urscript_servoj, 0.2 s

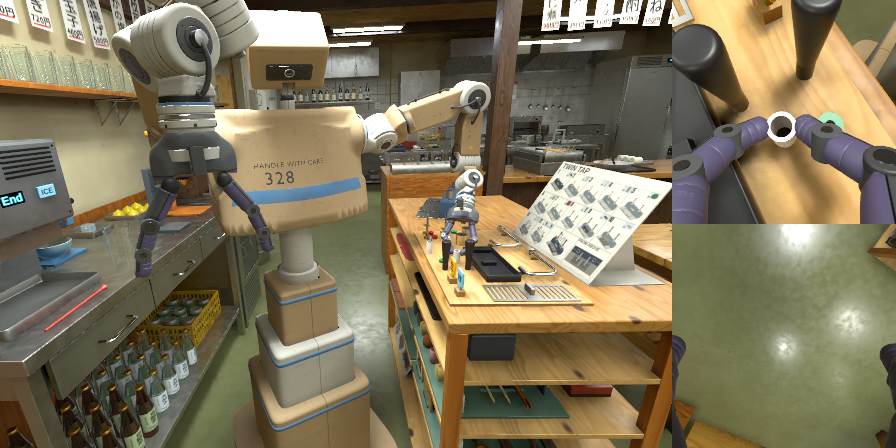R joints 128 7 -142 50 -84 57 28, 489 -283 1139, 0 0 -100, 0 100 0, 126, tips 0 -74 146, 0 74 147. L joints 140 57 126 117 42 20 148, 226 428 899, 36 -53 -77, -83 -57 0, 14, tips 0 14 146, 0 -16 146. Torso joints 529. Base. Camera 918 -317 1296, -85 42 -30, 46 89 -4
servoj([2.2423, 0.1161, -2.4818, 0.8756, -1.4608, 0.9949, 0.4960]) # right
rq_move(0) # right
set_thumb([0.000, -0.074, 0.146]) # right
set_index([0.000, 0.074, 0.147]) # right
servoj([2.4435, 0.9964, 2.1917, 2.0480, 0.7413, 0.3572, 2.5815]) # left
rq_move(227) # left
set_thumb([0.000, 0.014, 0.146]) # left
set_index([0.000, -0.016, 0.146]) # left
set_torso([0.529])
set_base([0.000, 0.000, 0.0000])

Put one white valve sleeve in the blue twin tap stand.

servoj([2.2423, 0.1170, -2.4816, 0.8759, -1.4607, 0.9945, 0.4959]) # right
servoj([2.4764, 0.9574, 2.1457, 2.0739, 0.7645, 0.3712, 2.5915]) # left
rq_move(255) # left
set_thumb([0.000, 0.002, 0.141]) # left
set_index([0.000, 0.002, 0.138]) # left
set_base([0.000, 0.000, -0.0002])
